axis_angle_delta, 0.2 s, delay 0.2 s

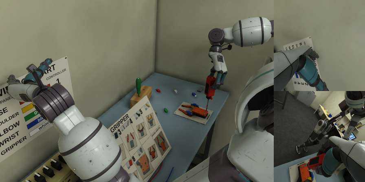R 334 -502 214, 19 14 -97, -63 78 -1, 36, tips 15 27 153, 31 81 153, 7 86 153. L 780 247 497, 64 -77 9, -72 -55 43, 119, tips 21 14 152, 30 -130 154, 6 -130 154. Base. Camera 83 677 868, 45 -72 -52, -85 -53 0

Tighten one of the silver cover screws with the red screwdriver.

right position: 0.1 0.0 -0.2; rotation: -0.10 -0.14 -0.99 0.8; gripper: 2.1; thumb: 1.6 3.8 -1.1; index: -0.1 -1.6 -0.5; middle: 0.0 -1.7 -0.6
left position: 0.1 0.0 0.0; thumb: 0.0 0.0 0.0; index: 0.0 0.0 0.0; middle: 0.0 0.0 0.0
base: 0.0 0.0 0.0
